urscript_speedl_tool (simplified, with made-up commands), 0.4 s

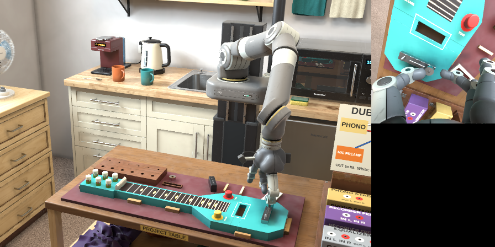R 279 723 1270, 0 100 -1, -8 1 100, 32, tips 0 -29 158, 30 112 167, 0 26 160, -30 110 168. Base. Camera 809, 1 35 94, 100 -2 0

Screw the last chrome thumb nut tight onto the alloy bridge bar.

speedl(in_tool([0.171, 0.154, -0.010, -0.01, 0.00, -0.07]), a=5)
rq_move(200)
set_thumb([0.000, 0.000, 0.000])
set_index([0.000, 0.017, -0.013])
set_middle([0.000, 0.000, 0.000])
set_ring([0.000, 0.016, -0.014])
set_base([0.000, 0.000, 0.000])
